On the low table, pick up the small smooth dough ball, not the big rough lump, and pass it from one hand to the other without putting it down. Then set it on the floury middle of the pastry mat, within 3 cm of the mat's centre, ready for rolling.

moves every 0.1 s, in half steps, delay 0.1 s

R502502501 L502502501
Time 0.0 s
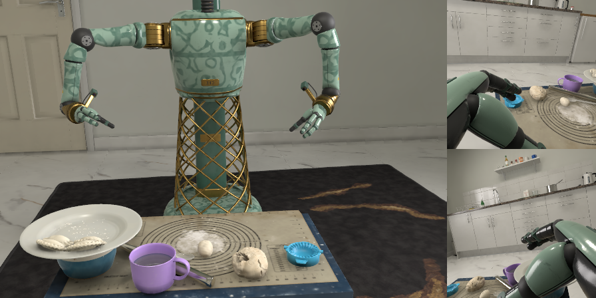C516 R416567553587539469484462409081t513490603i518589604m503590605e394511595 L555576559424561477481513597081t513510603i518411604m503411605e576504593

R512498494495498506500
R527492483490496517500
R542486474487492525500
R550482470486492529500
R551482468485492531500
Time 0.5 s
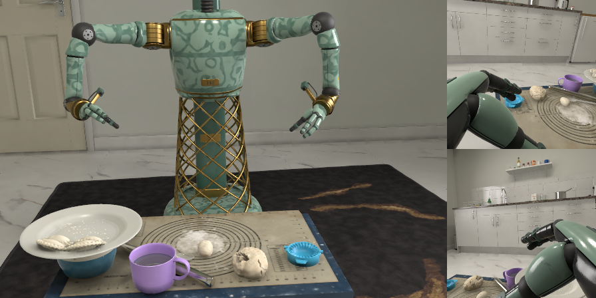C516 R422564548582549469494454411081t513490603i518589604m503590605e396507593 L555576559424561477481513597081t513510603i518411604m503411605e576504593

R552480466483492533500
R552480466483490533500
R555478466485490531500
R556478464486492532500
R557476463486492532500
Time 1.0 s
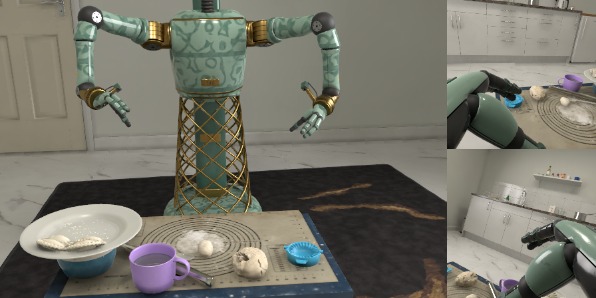C516 R437559538566567467517444419081t513490603i518589604m503590605e404496587 L555576559424561477481513597081t513510603i518411604m503411605e576504593

R556474462485492531500
R557474460485492531500 L499502502
R559474461486492532500 L490496493498496499500
R560474460486492532500 L476486482498492493500
R558472458486492532500 L463470470497488490500
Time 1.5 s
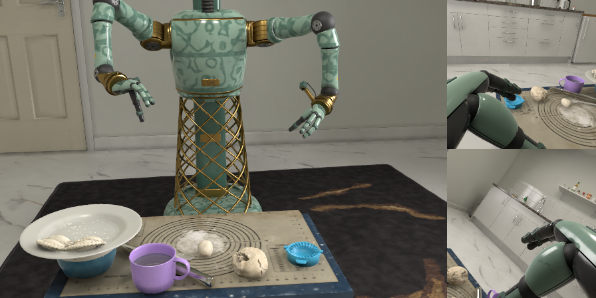C516 R452552526546580462541443429081t513490603i518589604m503590605e418485582 L553575558425562475479514597081t513510603i518411604m503411605e576503593

R555472459486492532500 L453456460496484492500
R554472460485492531500 L447444454499484494500
R553472462485492531500 L447438451501486498500
R552470464485490531500 L448434449502488501500
R549472464485490531500 L451434449504488505500
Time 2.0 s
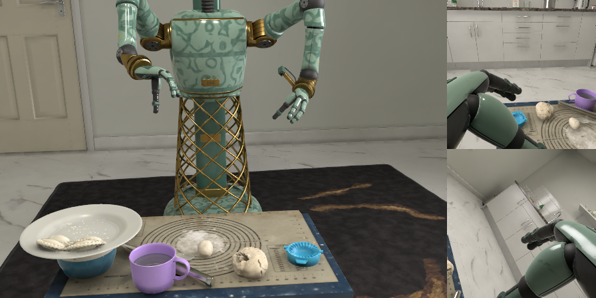C516 R467544514523586454564451440081t513490603i518589604m503590605e436477580 L540561545433565465467516593081t513510603i518411604m503411605e567488590

R547474467485490531500 L455432447506490509500
R544474468485490531500 L456430445506494512500
R541474471485490531500 L458430446507496515500
R539476474483488530500 L461430449507496518500
R536478475483488530500 L464430451507498518500
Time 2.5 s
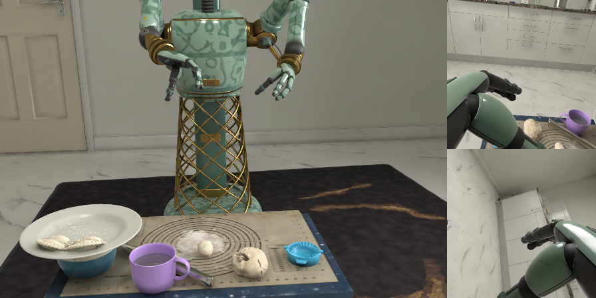C516 R479537504502583444582466454081t513490603i518589604m503590605e450476581 L528542530429561465459505591081t513510603i518411604m503411605e556474594

R536480475485488531500 L464432454508500516500
R535480476484488528500 L469440462509500514500
R532482477484488528500 L474450471506500512500
R530484480485488527500 L478460479504500508500
R526488485486488522500e526526495 L482472487502500507500
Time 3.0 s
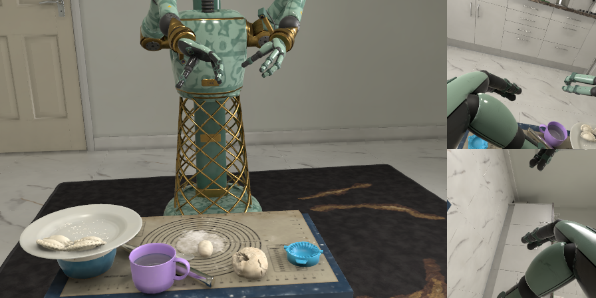C516 R488530496487572432594486467081t513490603i518589604m503590605e459480581 L519525519421553469459492591081t513510603i518411604m503411605e559472597

R518494493491492516500e515520493 L488484493
R506498499 L493494500
L496500502500502500500
R495502506498500499500
L498502503
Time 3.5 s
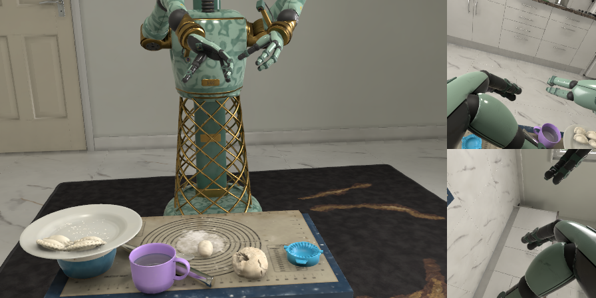C516 R492529493484567428596494472081t513490603i518589604m503590605e463484580 L518521517420552471460490591081t513510603i518411604m503411605e561473597

R496504505
hold
hold
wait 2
L495504506
L494504508
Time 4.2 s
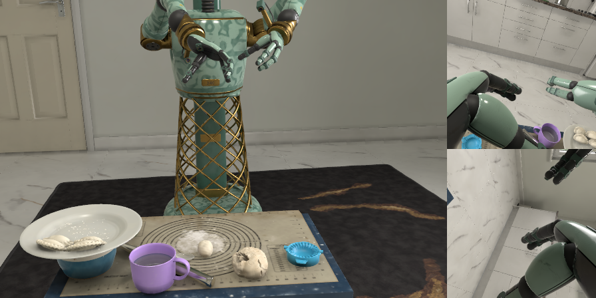C516 R492529493484567428596493472081t513490603i518589604m503590605e463484580 L518521517420552471460490591081t513510603i518411604m503411605e561473597

hold
hold
L496502502
R496504505 L496504502
R495512506e503514500 L498510503e500512497
R495520506e503522500 L498518503e501522498
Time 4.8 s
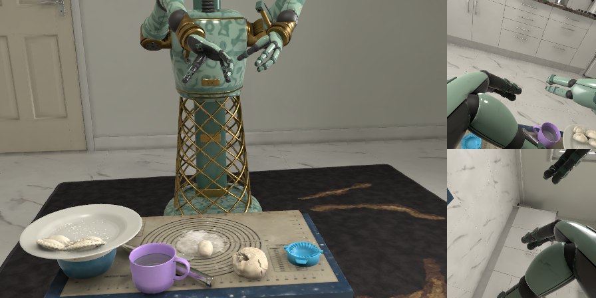C516 R492529493484567428596493472081t513490603i518589604m503590605e463484580 L517522517420552471460490591081t513510603i518411604m503411605e560473597

R496526505e501530498 L498526503e504530498
R498532506e501534498 L496532505e505536496
R498540506e501540498 L495540504e505542496
R496544505e500544497 L496546502e502546494
R496552505e498546496 L498550503e499546494
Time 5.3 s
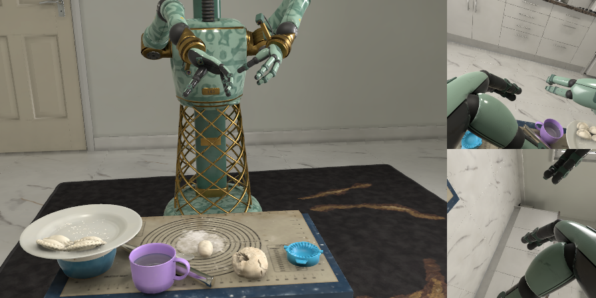C516 R492536493484567428596493472081t513490603i518589604m503590605e463491580 L517530518420552471460490591081t513510603i518411604m503411605e560480597

R495550506e500546497 L498548503e501544496
R495544506e501544498 L498544503e502546497
R496542505e503544500 L498542503e504546498
R496542505e503544500 L498540503e504544498
R498542506e501544498 L498542503e502544497
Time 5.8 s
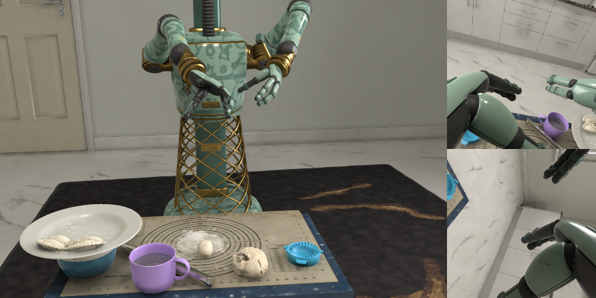C516 R492549493484567428596493472081t513490603i518589604m503590605e462503580 L517542517420552471460490591081t513510603i518411604m503411605e559491596

R498544506e501544498 L498544503e502546497
R496542505e503544500 L496540505e504546498
R496542505e503544500 L498540503e504544498
R498542506e503542500 L498542503e504544498
R496542505e501542498 L498540503e504544498
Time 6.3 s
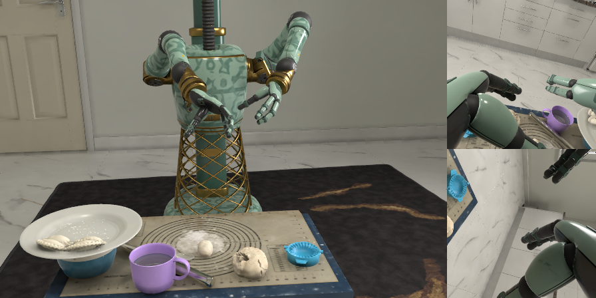C516 R492561493484567428596493472081t513490603i518589604m503590605e463514580 L517554518420552471460490591081t513510603i518411604m503411605e559502596

R496540505e501542498 L498538503e504544498
R496542505e501542498 L496542502e502544497
R498540506e503542500 L496540502e502544497
R496542505e503542500 L498542503e501544498
R496542505e501542498 L498542503e503544500
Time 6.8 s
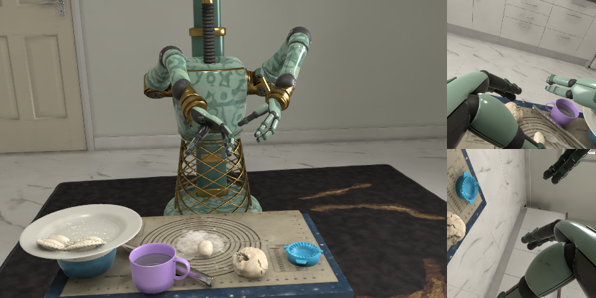C516 R492572493484567428596493472081t513490603i518589604m503590605e463525580 L517565517420552471460490591081t513510603i518411604m503411605e559514596

R498542506e501542498 L498540503e504544498
R496544505e501542498 L498542503e504544498
R496542505e501542498 L498542503e502544497
R496540505e503542500 L499540502e503544500
R496542505e503544500 L499540502e503544500
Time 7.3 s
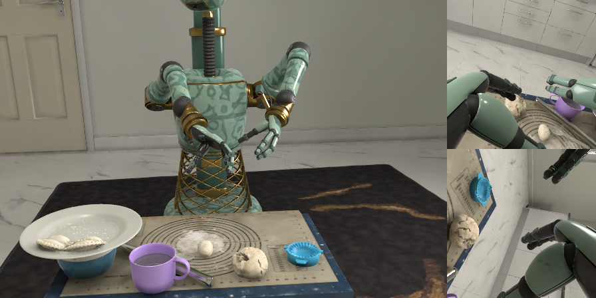C516 R492583493484567428596493472081t513490603i518589604m503590605e462536580 L517577518420552471460490591081t513510603i518411604m503411605e559525596

R499544504e501544498 L498542503e504544498
R499540504e503542500 L498540503e504542498
R496540505e503542500 L498540503e503542500
R496544505e501544498 L499542502e501544498
R498544503e501544498 L497544500e502546497
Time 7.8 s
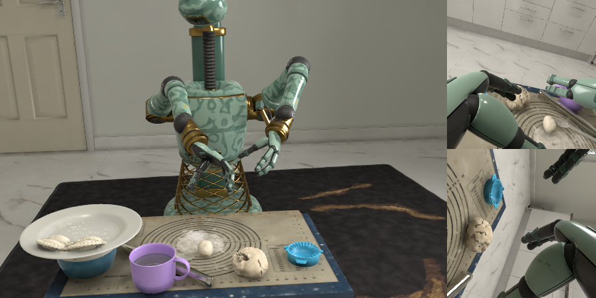C516 R492594493484567428596493472081t513490603i518589604m503590605e463547580 L517587518420552471460490591081t513510603i518411604m503411605e559536596

R498542503e501542498 L498542503e504544498
R498542506e501542498 L498540503e503542500
R496542505e502542501 L498540503e503544500
R498542503e503544500 L499542502e504544498
R499542504e503542500 L499542502e504544498
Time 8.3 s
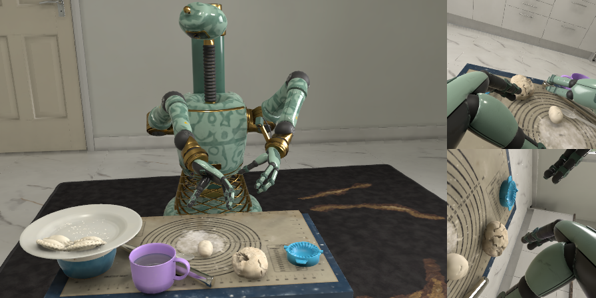C516 R491606493484567428596493472081t513490603i518589604m503590605e463558580 L517599518420552471460490591081t513510603i518411604m503411605e559547596

R498538503e502540501 L498536503e504542501
R498530503e503538502 L498528503e506540505
R496520505e503528502 L499520502e506532502
R496514505e503516502 L499514502e503518500
Re503508500 Le502508497
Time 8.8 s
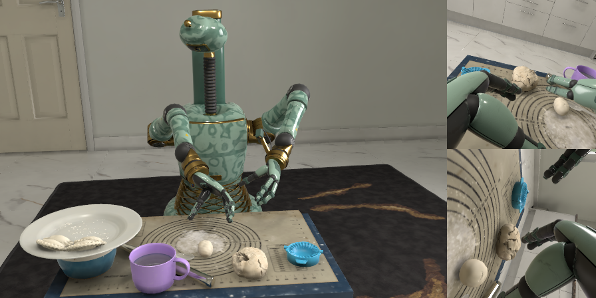C516 R491613493484567428596493472081t513490603i518589604m503590605e463568580 L517606518420552471460490591081t513510603i518411604m503411605e560557597

hold
hold
R496516495t500504501i500496501m500496500
R494530488500498500500t500512501i500488501m500488500e485528479
R491542481t500511501i500487501m500488500
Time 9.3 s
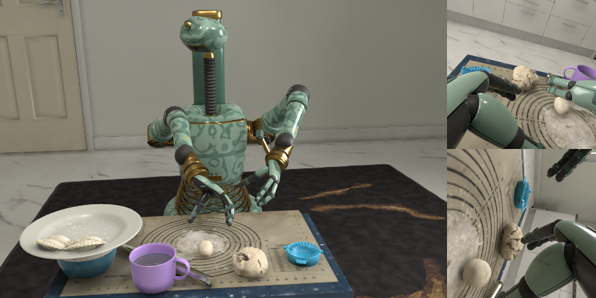C516 R491616492484567428596494473081t513492604i518586605m503587605e463570579 L517607518420552471460490591081t513510603i518411604m503411605e560558597

R488548476500498500500t500512500i500489500m500488500
R488546479t500511500i500490500m500488500
R490540483498498499500t500512500i500489500m500488500
R493530485t500513500i500489500m500488500
R496522492t500503500i500499500m500499500
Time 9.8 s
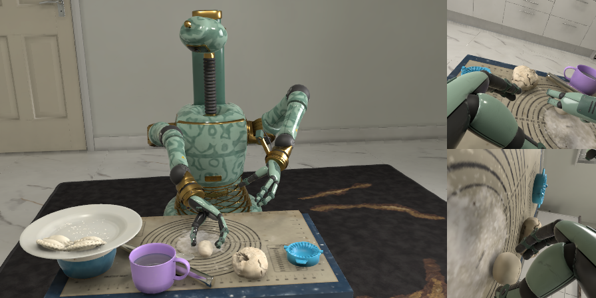C516 R489627486485567427596493474045t513510605i518567606m503568605e460583573 L517607518420552471460490591081t513510603i518411604m503411605e560558597

R498514499t500503500i500500499m500499500
Rt500503500i500497500m500497500
Ri500495500m500495500
Ri500498500m500499500
Rt500503500i500498500m500499500
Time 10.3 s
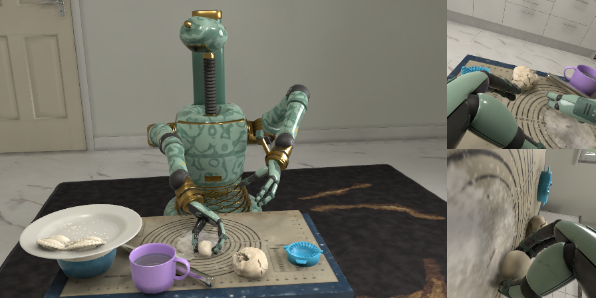C516 R489629484485567427597493475033t513516605i518562605m503562605e459589572 L517607518420552471460490591081t513510603i518411604m503411605e560558597

Ri500498500m500499500
hold
Rt500503499m500498499
Ri500498499m500498499
Ri500499500m500498500
Rt500501500
hold
R498494506502498494500 L496498499
R497478508505494484500 L492494497502500501500
R496466509506492475500 L489490494
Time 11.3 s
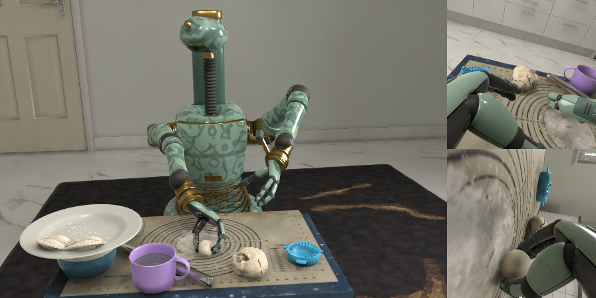C516 R489628485487568428597492475028t513519604i518560606m504560605e459589572 L517606517420552471460490591081t513510603i518411604m503411605e560558597

R495462514509490472500 L489486494500500503500
R496464519508490469500 L488484493502500504500
R498466523508490469500 L488482493
R498468526508490469500 L486480492500500503500
R499470529509490467500 L483478493502502504500
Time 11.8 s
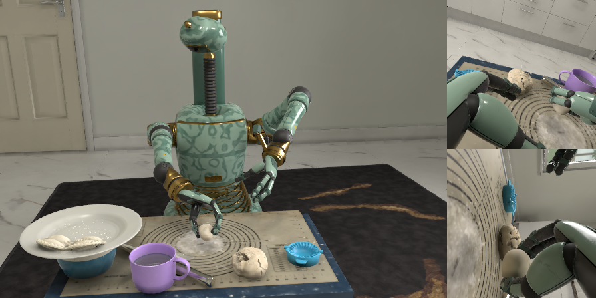C516 R489619488512573433593468482028t513519604i518560606m504560605e452582572 L514602515418551472461487591081t513510603i518411604m503411605e561559596

R500472530509488467500 L482478491503502502500
R501476533508488469500 L483480493502502501500
R502478534508490469500 L484482495502502501500
R502476534509490467500 L485484497
R501476536511488468500e467496501 L485486497502500501500
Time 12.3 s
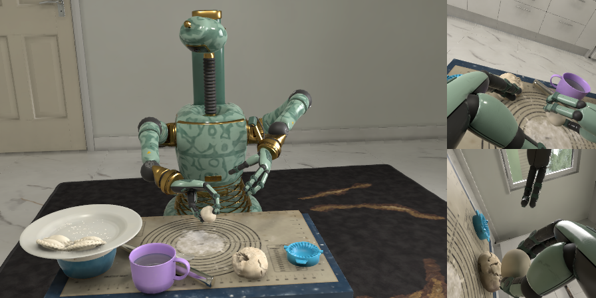C516 R491611496541570441581442487028t513519604i518560605m504560605e444576573 L510596513417550474463485591081t513510603i518411604m503411605e561561594

R501478536508488469500 L485488497502502501500
R502478534508490469500 L487492498
R503478532509490467500 L488494499500502497500
R503478530510490470500 L488496499
R501480526507490473500 L488500499500502497500
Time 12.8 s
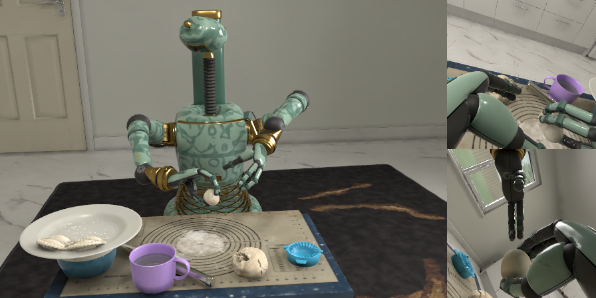C516 R492603505566557452560421489028t513519604i518560605m504560605e436575574 L506592511417550476464484592081t513510603i518411604m503411605e559562592

R501486518504492481500 L493502500
hold
R500500503
hold
R500500503
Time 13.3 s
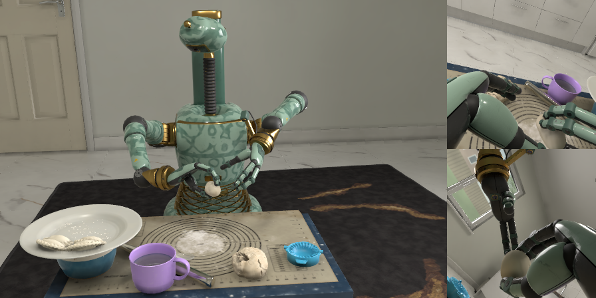C516 R493600509576549458549414488028t513519604i518560605m504560605e433575574 L505592511417551477465484592081t513510603i518411604m503411605e558562592

hold
hold
L502500501
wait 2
L500502503
hold
L498504503t500496501i500504501m500504500
L483512500t500488501i500512501m500512500
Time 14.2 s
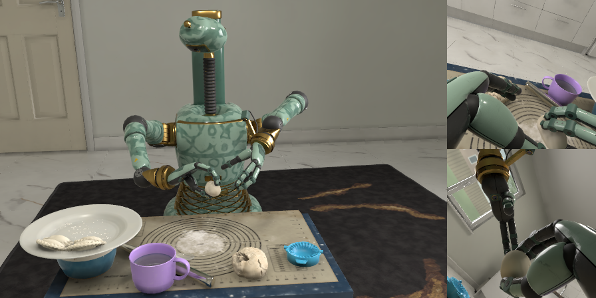C516 R493600509576549458550414488028t513519604i518560605m504560605e433575574 L505592510417551477465484592081t513510603i518411604m503411605e558562592

L468522496498498499500t500489501i500513501m500512500
L459530495t500488500i500511500m500512500
L458532496498498499500t500489500i500510500m500512500
L464526495t500492500i500505500m500508500
L472518497t500496500m500502500
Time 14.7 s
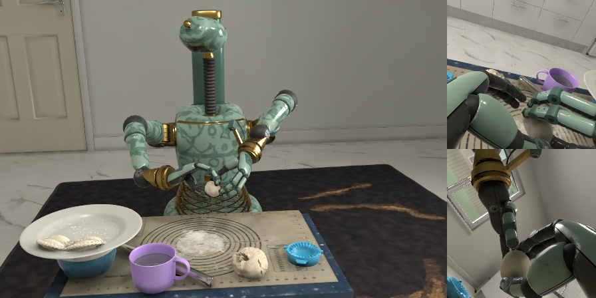C516 R493600509576549458550414488028t513519604i518560605m504560605e433575574 L496599509418552476463485592052t513493605i518429606m503429605e549561589

L486510499t500498500i500502500m500503500
Lt499500500i500501500m500501500
Rt500499500i500501500m500501500 Lt500497500i500502500m500502500
Rt500498500 L500502503i500502500
Lm500501500
Lt500497500i500502500m500502500
Rt500499500i500502500m500502500 Li500502500
Rt500490500i500510500m500510500 Lt500497500i500502500m500502500
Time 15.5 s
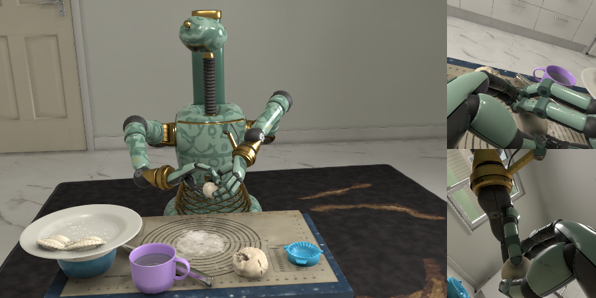C516 R493600509576549458549414488032t513517604i518560606m504561605e433575574 L493600508418552475463485592044t513489605i518432606m504433605e545561588

Rt500479499i500518500m500517500 Li500503500
Rt501473498i500524499m500523500 Lt500497500m500502500
Rt501481498i500519498m500520499 Lm500502500
Rm500513499 Li500502500m500502500
Ri500504499 Lm500502500
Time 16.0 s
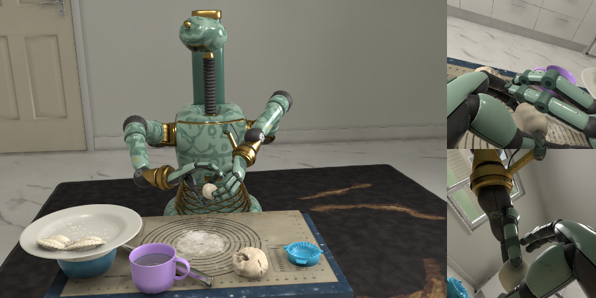C516 R493600509576549458549414488081t513491603i518586605m503586605e433575574 L493600508418552475463485592040t513487605i518434606m504435605e545561588

Rt500499500i500502500m500502500
Lm500502500
hold
hold
Li500501500
hold
hold
Lm500501500
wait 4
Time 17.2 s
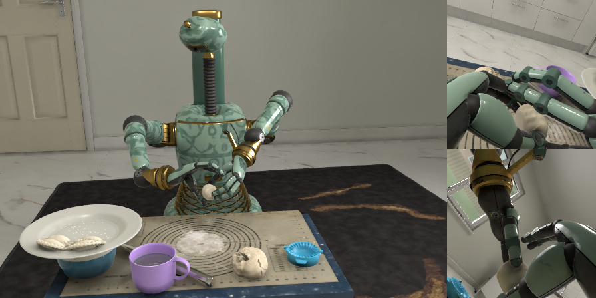C516 R493600509576549458549414488081t513489603i518589604m503590605e433575574 L493600508418552475463485592037t513486605i518436606m503437606e545561588

R490494507501500506500 Li500501500
R475486514502500511500
R453478523504500518500
R434472528507500525500 Lt500498500m500501500
R419470529506500529500 L497512498499498494500
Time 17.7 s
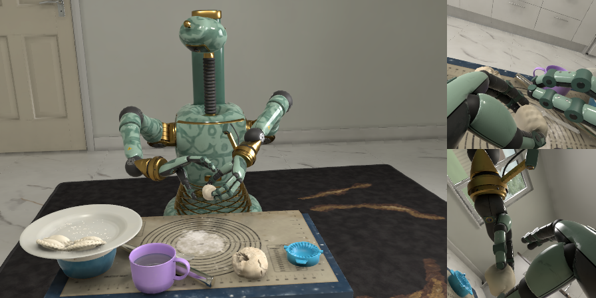C516 R485596512570558459558420486081t513489603i518589604m503590605e430569577 L493600508418552475463485592037t513486605i518436606m503437606e545561588

R408474527506500532500 L490526490499498484500
R408478524508500533500 L481540479499498474500i500501500m500502500
R412482522507500530500 L477550468498496469500
R423484520507500528500 L473558465497494463500
R435486517505500524500 L474562468496494462500t500498500i500501500
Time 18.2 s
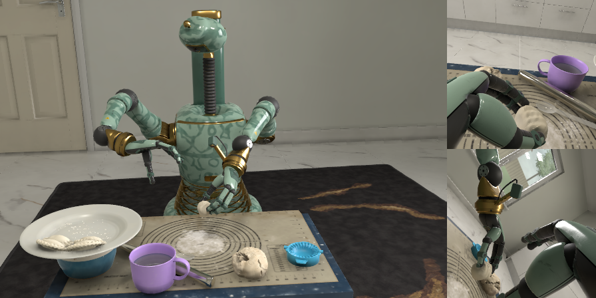C516 R460590519551578463578440482081t513489603i518589604m503590605e425557588 L489610502431567473459494591035t513485605i518437606m503438606e535564584

R451488516504498518500 L479560477497494468500
R463492513502498514500 L487558488497494473500
R480496507501500508500 L494548495497496480500i500501499m500502499
L497534500498498489500t500498499
L499520502499500494500i500501500
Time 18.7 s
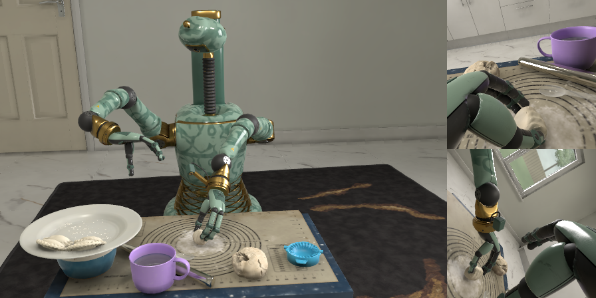C516 R449588522541585465585451481081t513489603i518589604m503590605e424555590 L485625497452582469456507589033t513484605i518438605m503439605e519577580

hold
hold
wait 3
R502502504
hold
hold
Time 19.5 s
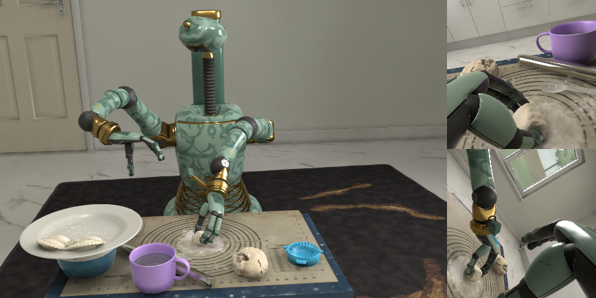C516 R449588522541585466585451480081t513489603i518589604m503590605e424555590 L485627497453583469456508589032t513483604i518438606m503440605e518579580

Lt499499500
L502502504t499503501i500497501m500496501
Lt499515502i500486502m500484502
Lt499524500i500476499m500476501
Lt500522498m500479500
Lt500515497i500486497m500484498
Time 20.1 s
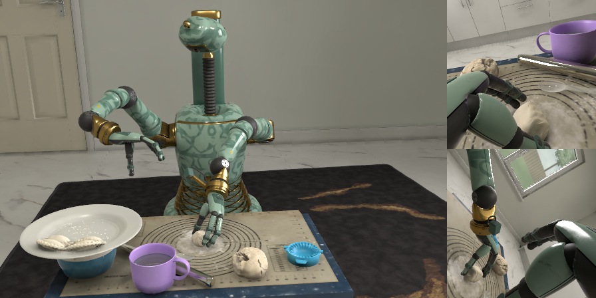C516 R449588522541585466585451480081t513489603i518589604m503590605e424555590 L485627497453583469456508589058t512496606i518425607m503426607e518579580

hold
Lm500496499
hold
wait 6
L505490506
L512474511501498498500
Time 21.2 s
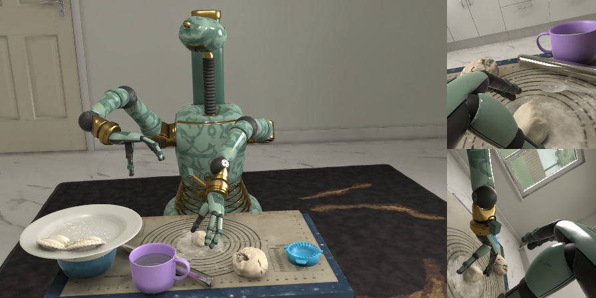C516 R449588522541585466585451480081t513489603i518589604m503590605e424555590 L485627497453583469456508589081t512511603i518411604m503411605e518579580

L524452515
L537432520501498496500
L548422526
L555422526502500497500
L552432524504500495500e553460519
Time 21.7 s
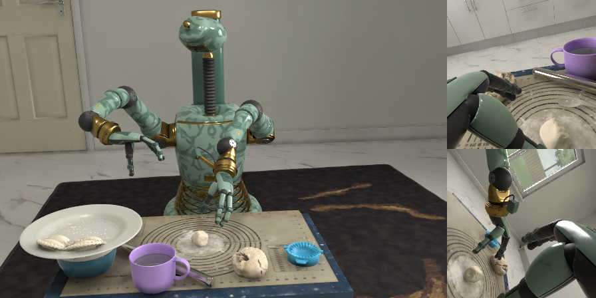C516 R449588522541585466585451481081t513489603i518589604m503590605e424555590 L493612501455584469454509589081t512511603i518411604m503411605e523565585

L547444520504498495500e545472516
L538456516
L525468513
L514482508501500498500
hold
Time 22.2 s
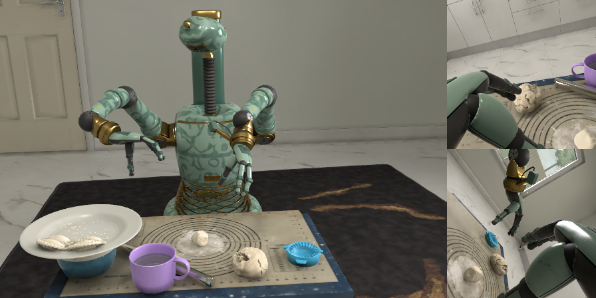C516 R449588522541585466585451481081t513489603i518589604m503590605e424555590 L504597505458586470454508588081t512511603i518411604m503411605e534556590

hold
L500502503
hold
hold
hold
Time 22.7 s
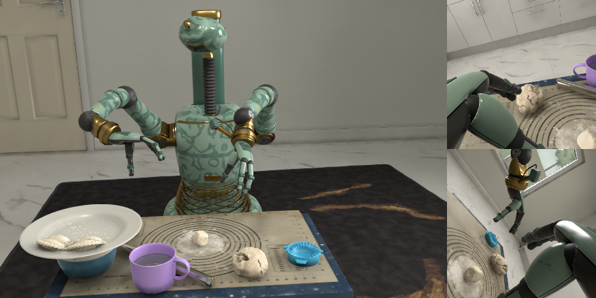C516 R449588522541585466585451480081t513489603i518589604m503590605e424555590 L505596505459586470454508588081t512511603i518411604m503411605e534556590

hold
hold
hold
hold
